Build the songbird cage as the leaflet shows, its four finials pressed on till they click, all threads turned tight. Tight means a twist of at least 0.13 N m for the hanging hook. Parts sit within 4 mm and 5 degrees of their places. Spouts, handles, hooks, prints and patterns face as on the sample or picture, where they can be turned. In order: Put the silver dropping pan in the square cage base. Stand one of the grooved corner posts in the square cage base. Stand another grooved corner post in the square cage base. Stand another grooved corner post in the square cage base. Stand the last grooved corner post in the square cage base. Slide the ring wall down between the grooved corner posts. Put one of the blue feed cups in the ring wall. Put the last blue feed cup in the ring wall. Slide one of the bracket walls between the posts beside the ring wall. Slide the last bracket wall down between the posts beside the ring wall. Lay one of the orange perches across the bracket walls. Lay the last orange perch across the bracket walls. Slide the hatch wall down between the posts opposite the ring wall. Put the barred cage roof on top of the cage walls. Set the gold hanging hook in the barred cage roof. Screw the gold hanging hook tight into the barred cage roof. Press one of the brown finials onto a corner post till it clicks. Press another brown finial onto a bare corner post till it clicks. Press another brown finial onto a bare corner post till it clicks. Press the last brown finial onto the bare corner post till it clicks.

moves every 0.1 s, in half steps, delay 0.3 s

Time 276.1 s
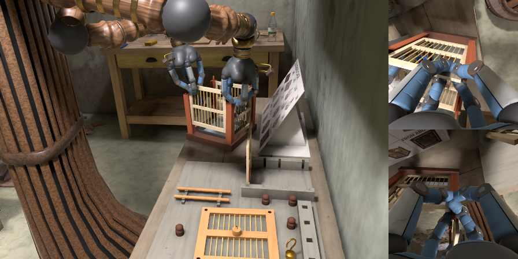C527 R533621537492600505403493479000t500487671i510500671m496502666r463529681e493528443 L491614563520597488405516473000t500500674i508497678m503485680r493489674e406542494

Rt500513493i482500489m500492495r551471477
Rt500526484i465500474m500472479r564477461
Rt500522485i470500476m500473478r564477459
Rt500513491i478500483m502484487r555476465
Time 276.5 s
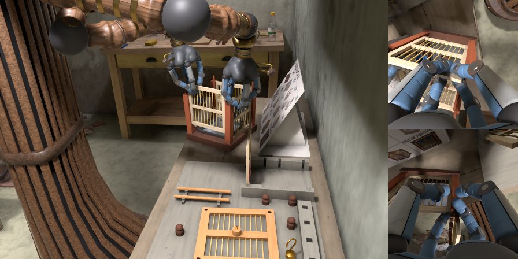C527 R534620537492600505403494479015t500479676i518500675m499514673r458523683e493528443 L490614563520597488405516473000t500501674i508498677m503486679r493490674e407543494

Rt500506496i485499490m502493495r547476473
Rt500501499i493499495m501500500r539476480
Rt500496502i501499500m501507505r531476487
Rt500491505i508498505m500514509r522476493
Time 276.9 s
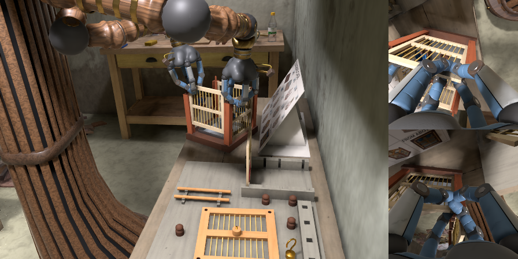C527 R533621537492600506403494478000t500489670i509500670m496503666r467524681e493528442 L491614563520597488405516474000t500501674i508498677m504486679r494490673e407543494

Rt500488505i512498506m500518510r517476495
Rt500496502i503499502m499510505r525476491
Rt500513493i483500489m500490493r546476478
Rt500526484i466501474m500474480r561476462
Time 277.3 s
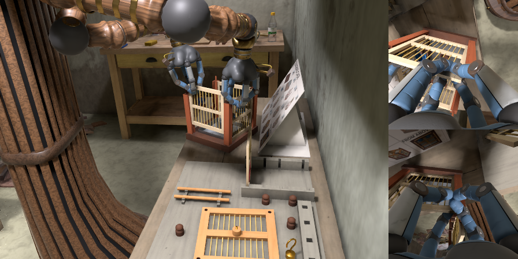C527 R533621537493600505402494479006t500482674i515499674m498508670r463524682e493528442 L491614563520597488405516474000t500501674i508498677m504486679r494490673e407543494

Rt500522485i470501476m500474479r562476459
Rt500513491i478500484m500483487r555476465
Rt500506495i485499490m500491494r547476473
Rt500501499i493499496m500499500r540476481
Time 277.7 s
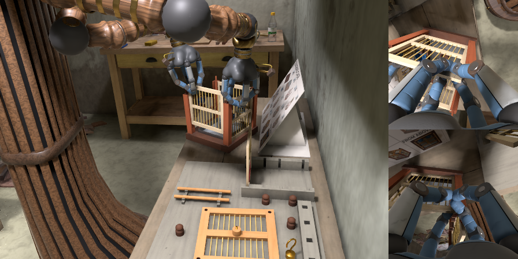C527 R533621537492600505403494478000t500490670i509500670m497504666r466524681e493528443 L491614563520597488405516474000t500501674i508498677m504486679r494490673e407543494

Rt500496502i501498500m499506504r531476487
Rt500491505i508498505m499514508r522476493
Rt500489505i512499506m499518509r517476495
Rt500497502i504500502m498509505r526476491
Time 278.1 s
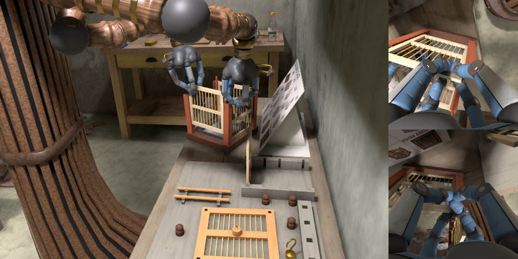C527 R533621537492600506403494478000t500487672i511499671m497505668r465524681e493528442 L491614563520597488405516474000t500501674i508498677m504486679r494490673e407543494

Rt500513493i483500489m499489493r546476478
Rt500525484i466501474m500473480r562476462 Lt500477481
Rt500521485i470501476m500474479r562476459
Rt500513491i478501484m500482486r556476464
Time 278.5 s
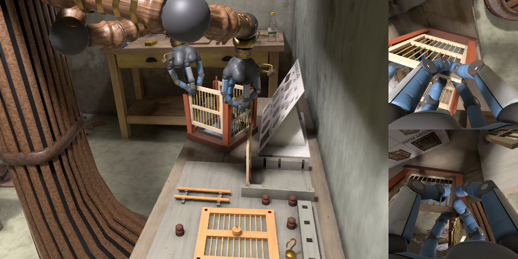C527 R534620536492600505403494479013t500480676i518498675m498513672r460524682e493528443 L490614563520597488405516474000t500501675i508499677m504487679r494490673e407543494

Rt500507496i485500491m499490493r548476473
Rt500501499i493500496m498498498r540476480
Rt500496502i500500501m498505503r532476487
Rt500491504i508499505m498513507r523476492
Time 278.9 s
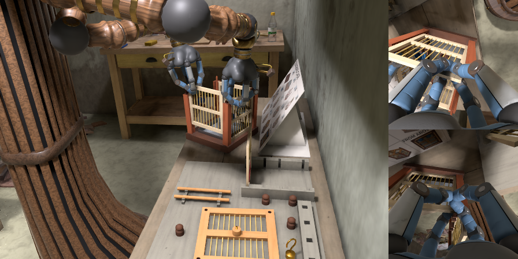C527 R533621537492600506403494478000t500489671i510499670m498505667r466524681e493528442 L490614563520597488405516474000t500501675i508499677m504487679r494490673e407543494

Rt500489505i513499506m497516508r518476495
Ri511500505m497515507r518482495 L486496511
R509498494t500491502i511500503m498516506r516482495 L491496508
R502500498t500487502i515501503m499522506r509482496 L496496503
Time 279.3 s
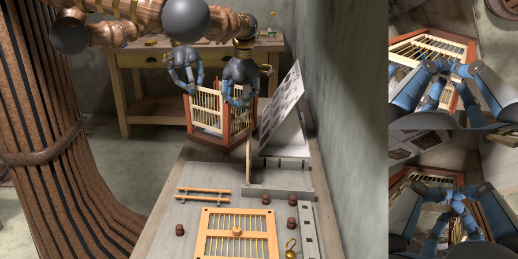C527 R534621536493600505403494479012t500480675i517498675m499512671r461524682e493528442 L490614563519597488405516474000t500501675i508499677m504487679r494490673e407543494

R498500500t500485502i518501502m499525506r503482496e502494502 L502496500
R494502503t500489501m498525506r503483496 L506496497
R491504506i507501500m496526507r506484495 L509496494m496543463
R487504507m494527508r509486496 L511498492
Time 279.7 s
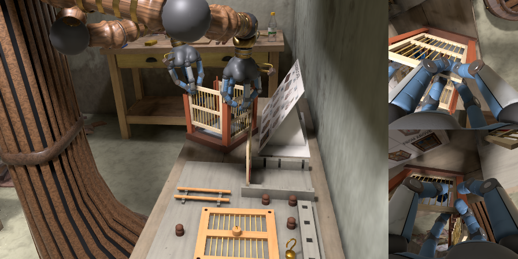C527 R534620536493600504402494479032t500467678i531498678m501519673r456521682e493527442 L491614563519598489405515473000t500502675i508500677m504488679r494491673e407542494

Ri500501500m494530509r511487496 L509498492m496542464
R489506506m493532509r512487496 Lt500473479m496540466
Rm491534510r513486496 Lm498538468
Rt500501500i499500500m488534510r513485496
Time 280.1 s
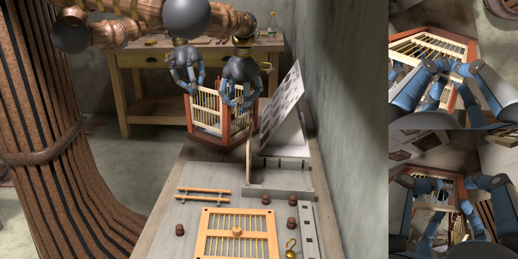C527 R534619537494600504402494479047t500459679i541499679m508526673r454508679e494526443 L492614563518598489405515473000t500506677i508500677m503491677r494492673e408542494

Rm485535510r514484495 Lm498539467
R489510504m483536509r515484495
Rm481537509r517485495
Rm479539508r518485494
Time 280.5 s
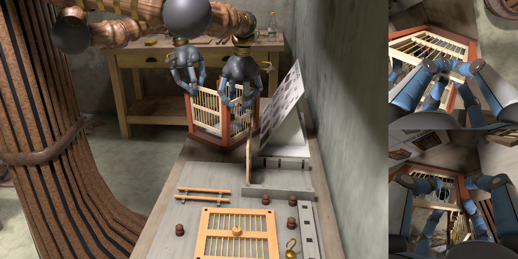C527 R533619537493600503403494478051t500460679i540500679m512531674r454503679e494526443 L492614563519598489405515473000t500506677i508500678m503491677r494492673e408542494

Rm477540508r519486494
Rm475540507r520486493
Rm473540507r521486493
R489512506m471541507r522486492
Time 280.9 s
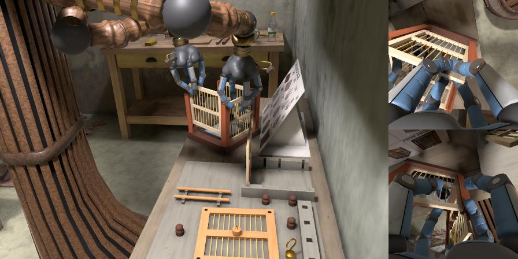C527 R533619537493600503403494477054t500460679i540500679m513534676r454500680e494526443 L492614563518598490405515473000t500507677i508500677m503492677r494492673e408543494

Rm470541506r523486492
R489510506t500501500i498500500m474523506r514491495
R496496503t500507500i492500500m484501503r506497498
R504476499t500511500i488500500m486492502r504499498
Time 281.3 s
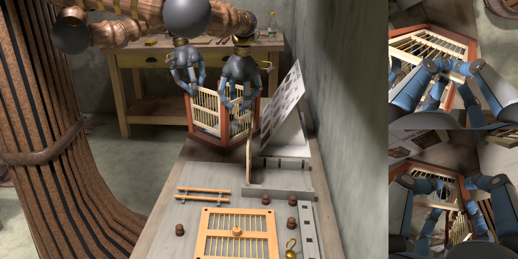C527 R533619537493600503403494476056t500460679i540500679m513536677r455501680e494526443 L492614563518598490405515473000t500507678i508500678m503492677r494492673e408543494

R504454499t500511500i488500500m488489501r504499498
R500442502t500502498i495500497m492495497r513499496e502470487 Lm498538468
R498438502t500504498i492500496m498491496r516500497e505466493
R498438502t500505498i492500496m500492496r516500497e506466497
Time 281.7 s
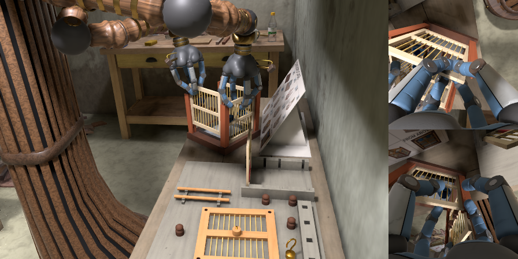C527 R534615536493600503403494478043t500469679i532500679m505532679r455500679e494524442 L493614562518598489405515474000t500507678i508500677m503492677r494492673e408542494

R498446502t500498502i503500502m500503502r497500502
R498456502500502500500t500500502i502500503m500503503r497500502 Lm498537468
R498476500r500500502 Lm498537469
hold
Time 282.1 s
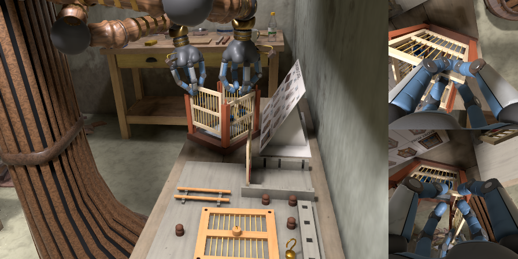C527 R534602536494600504402495480028t500475677i522500675m500522675r471500676e495516440 L493614562518598489405515473000t500507678i508501677m503492677r494492673e408542494

R498498502
Rr504500500 Lm499537469
Rr504500500
Rt500505498i493500497m500493497r506500497
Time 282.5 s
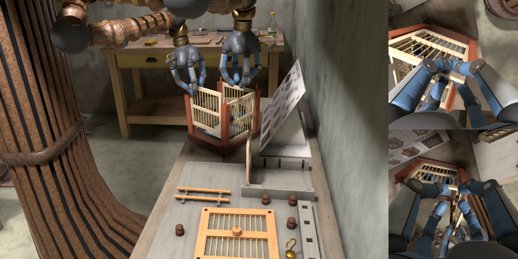C527 R535598536494600504402495481033t500474679i526500679m500526679r470500678e495515439 L493614562518598489405515473000t500507678i508501677m503492677r494492673e408542494

R497502496500506500500t500511495i484500492m500484492r514500493
R498506488498514500500t500500501i501500501m500500501r502500501 Lm499536470
R500510480498522498500t500502499i496500499m500496499r505500499
R503512473498530498500t500494503i509500504m500508504r495500504
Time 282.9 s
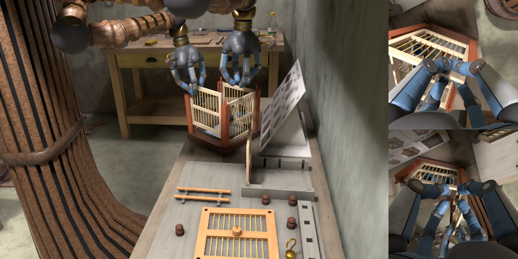C527 R534598535494600504401495484016t500481676i516500674m500517674r480500674e495515439 L493614562518598489405515473000t500507678i508501677m503492677r494492673e408542494

R502514467498534500500e490508478 Lt500470477
R502514467496536501500e490504478
R502514467496536499500e490508479
R502516465496536499500e487510476
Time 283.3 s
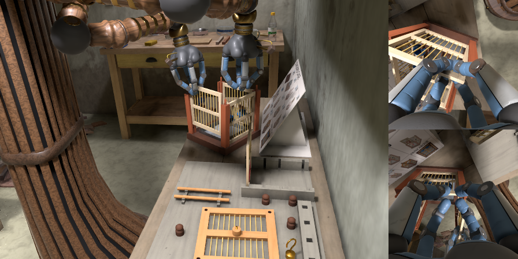C527 R535601529495600504400495504026t500476678i522500677m500522678r477500678e493517434 L493614562518598489405515473000t500507678i508501677m503492677r494492673e408542494

R502516465498536498500
R504516467498536498500
R502516467496536499500
R502516467496536499500 Lt500470476
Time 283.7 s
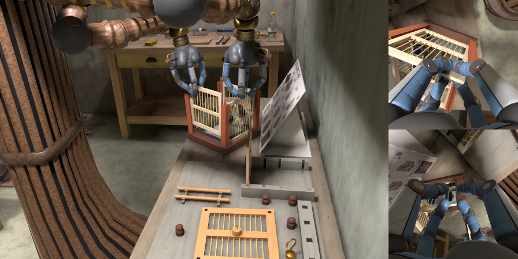C527 R537605520497600503406496534029t500475679i525500678m500524678r476500679e490519429 L493614562518598489405515473000t500507678i508501677m503492677r494492673e408542494

R504514467498536498500 Lt500470477m499536471
R502514465498536498500e486508478
R502516465498536498500e488506482 Lt500470476m500535471
R502516467498536498500
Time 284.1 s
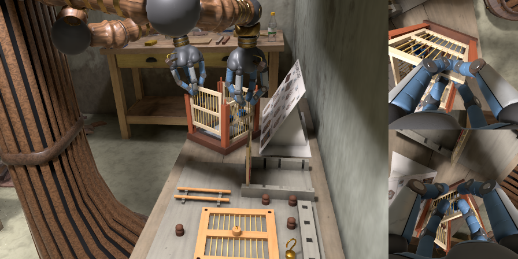C527 R538609514498600501417498556029t500475679i525500678m500524678r476500679e487522424 L493614562518598489405515473000t500507678i508501677m503492677r494492673e408542494

R502514469498534498500
R501514471498530498500
R500520480500522498500 Lm500535472
R500528490500512500500
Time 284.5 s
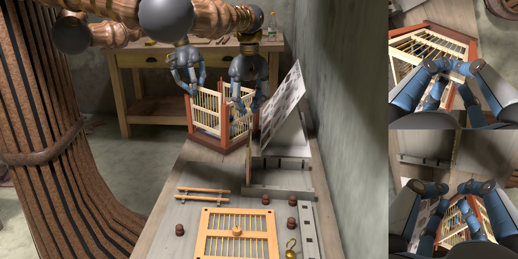C527 R538612506499600500435499576029t500475679i525500678m500524678r476500679e483524419 L493614562518598489405515473000t500507678i508501677m503492677r494492673e408542494

R498522498
L498496502
R498498502500500498500
hold
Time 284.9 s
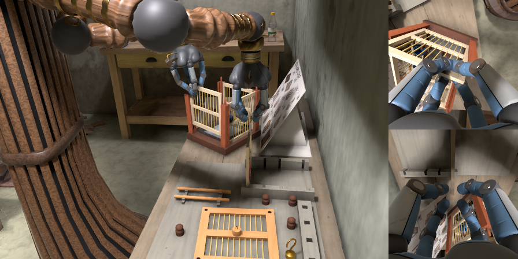C527 R539618502499600500444499583029t500475679i525500678m500524678r476500679e481527418 L493614562518598489405515473000t500507678i508501677m503492677r494492673e408542494

hold
R498510502 Lt499469475
R498528502e501510508
R498536500 Lt499469476m500534473
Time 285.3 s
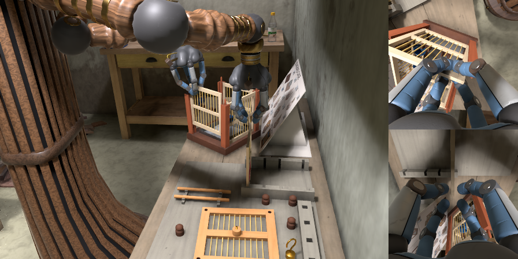C527 R539618502500600500444500583029t500475679i525500678m500524678r476500679e481527418 L493614562518598489405515473000t500507678i508501677m503492677r494492673e408542494

R498534500
R496524503
hold
R498498502 Lt499469475
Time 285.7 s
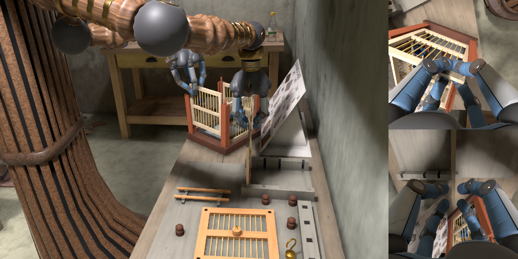C527 R539625502500600500444500583029t500475679i525500678m500524678r476500679e481530419 L493614562518598489405515473000t500507678i508500677m503492677r494492673e408542494

hold
Rt500501500 Lt499469475m501533474
Rt500505500i496500501m500496501r505500500
Rt500505500
Rt500505500i495500500m500495500r505500500
Rt500505500i494500500m500494500r505500500
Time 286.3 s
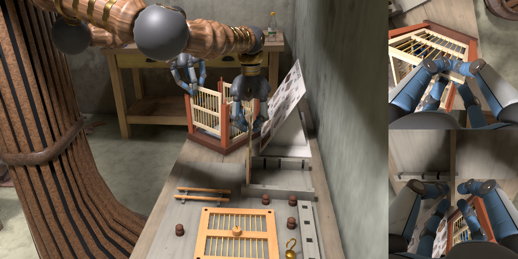C527 R539626502500600500444500583028t500477679i524500679m500524679r476500679e481531419 L493614562518598489405515473000t500507678i508500677m503492677r494492673e408542494

Rt500505500i494500500m500494500r505500500
Rt500506500i494500500m500494500r505500500
Rt500502499i497500499m500497499r502500499 Lt499468474
Rt500513491i480499487m499480487r519501488 Lt499469475m502533475
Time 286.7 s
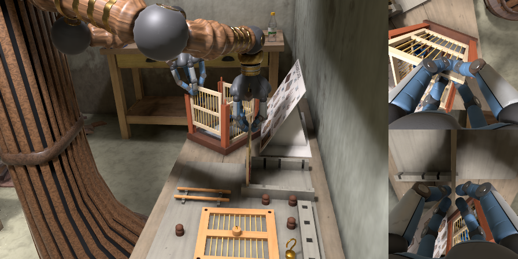C527 R539626502500600500444500583014t500483680i518500680m501517680r483500679e481531419 L493614562518598489405515473000t500507678i508500677m503492677r494492673e408542494

Rt500524483i465499473m499465473r534501474 Lt499469474
Rt500530477i458498464m497458464r540502466 Lt499468474m501533475
Rt500528479i460496467m496461467r536504470 Lt499468474
Ri461495468r534505472 Lt498468474
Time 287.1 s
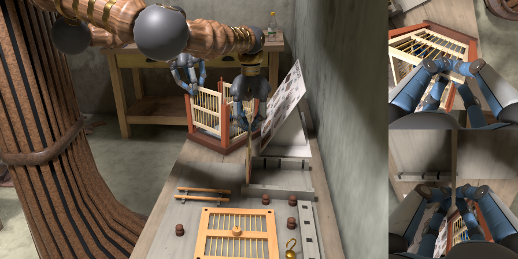C527 R539626502500600500444500583006t500487677i514503677m503513677r489497676e481531419 L493614562518598489405515473000t500507677i508500677m503492677r494492673e408542494

Rt500527480m495461468 Lt498468474m502533475
R498496502i461494468 Lt498468474
Lt498468474
Ri461493468r534506472 Lt498468474
R498486502 Lt498468474
R498468502 Lt498468474
R498448502t501527480i461492468m494461468r534507473 Lt498468473
R496432503 Lt498468473m502532475
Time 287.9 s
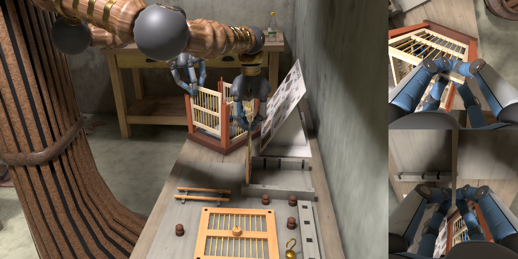C527 R539624502500600500444500583005t500487677i513503677m503513677r490497675e481531419 L493614562518598489405515473000t500506677i508500677m503492677r494492673e408542494

R496416503e509454492 Lt498468473
R498404500498502500500t501527480i461491468r534509473e509446492 Lt498468473
R495396505498504500500e507448493 Lt498468473
R488396512500508500500t501527480i461490468e507450497 Lt498468473
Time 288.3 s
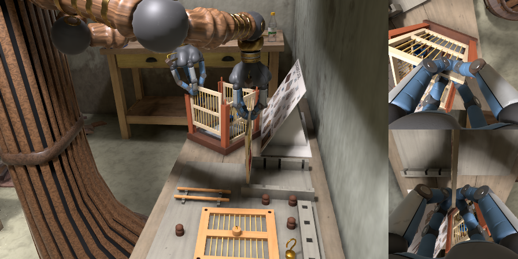C527 R539611502500600500444500583005t500487677i513503677m503512677r490497675e482524417 L493614562518598489405515473000t500506677i508500677m503492677r494491673e408542494

R476406525500516502500e511456506 Lt498468474m502532476
R465418539498526502500t501527480i461489467m493461467r534510473e515464515 Lt498468474
R456428549498532500500e516472519 Lt498468473m503532476
R453436552500534500500t501527480i461488467r533511473e517478523 Lt498468473
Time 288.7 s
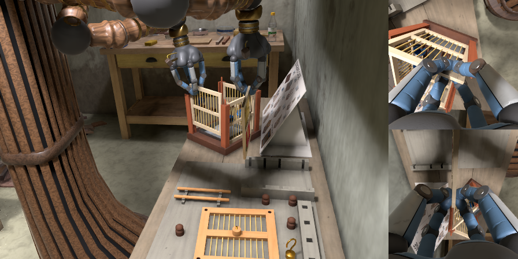C527 R537590504501600500450500587005t500487677i513503677m503512677r490497675e483512415 L493614562518598489405515473000t500506677i508500677m503492677r494491673e408542494

R451440552500536502500t501527480e517476523 Lt498468473
R451444554500536502500t501527479i461487467r533512473e517478525 Lt498468473
R449454554500534502500t501528479e518484529 Lt498468474i458500462m503531477
R449470554500532502500t501528479m492461467e518490531 Lt498468474
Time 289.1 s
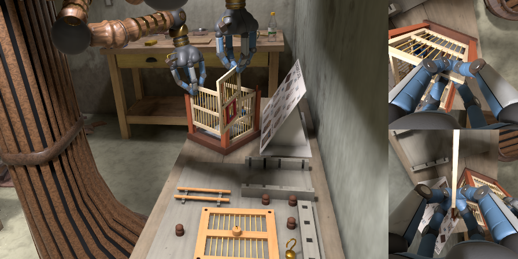C527 R526574516501600500477500597005t500487677i513503677m503512677r490497675e486506419 L493614562518598489405515473000t500506677i508500677m503492677r494491673e408542494

R454484547500526502500t502527480i461486467r533513473e515496528 Lt498468473i460500464m503532476
R464494537500518502500t502527480e513502526 Lt498468473i460500465
R478498522500510500500t502528480i461485467e507502515 Lt498468473
R490500510t502528480r533514474 Lt498468473i458500461m504531477
